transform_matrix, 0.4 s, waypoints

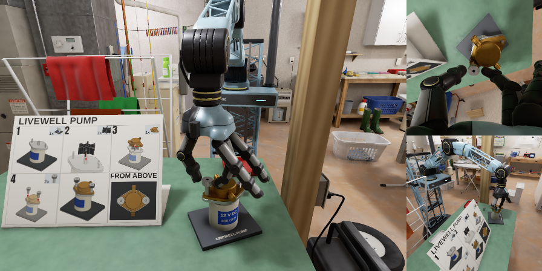R 947 -7 1036, 0 1 -100, 25 97 1, 32, tips 0 -29 176, 30 124 157, 0 26 178, -30 123 159. Base. Camera 1400 73 1316, -92 -18 -36, -19 98 -1
matrix: -0.967 0.253 0.003 0.947 0.253 0.967 0.006 -0.007 -0.001 0.007 -1.000 1.036; gripper: 0.032; thumb: 0.000 -0.029 0.176; index: 0.030 0.124 0.157; middle: 0.000 0.026 0.178; ring: -0.030 0.123 0.159
base: 0.000 0.000 0.000

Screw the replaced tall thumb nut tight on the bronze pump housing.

matrix: -0.880 -0.475 0.000 0.947 -0.475 0.880 -0.002 -0.008 0.001 -0.002 -1.000 1.036; gripper: 0.028; thumb: 0.000 -0.026 0.176; middle: 0.000 0.023 0.178; ring: -0.030 0.125 0.156
